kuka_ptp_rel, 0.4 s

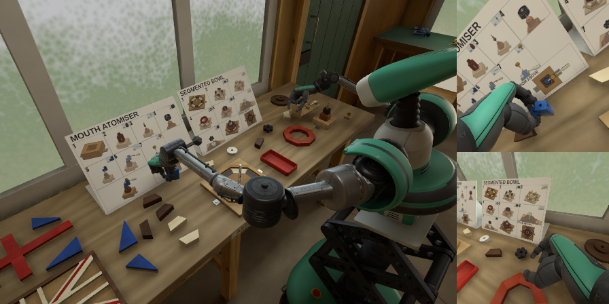R joints 50 57 -25 104 87 -62 32, 573 -187 129, -10 64 -76, 99 15 0, 16, tips 15 26 125, 15 69 126, 6 44 74, -10 40 66, -21 39 60. L joints 112 70 -102 71 95 -49 -2, 636 494 77, -1 0 -100, -100 3 1, 13, tips 14 -31 124, 25 -58 126, 6 -59 125, -10 -43 56, -22 -41 51. Torso joints 156. Base. Camera -41 843 789, 56 -54 -63, -69 -72 1

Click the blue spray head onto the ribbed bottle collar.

R: PTP_REL {A1 0.07, A2 -0.09, A3 -0.07, A4 -0.11, A5 -0.04, A6 -0.03, A7 -0.03}
R: GRIP(15.4)
L: PTP_REL {A1 -0.06, A2 -0.11, A3 0.00, A4 -0.17, A5 0.08, A6 0.02, A7 -0.08}
L: GRIP(0.0)
SET_base({forward -3.0, left -122.6, turn_left 0.02})
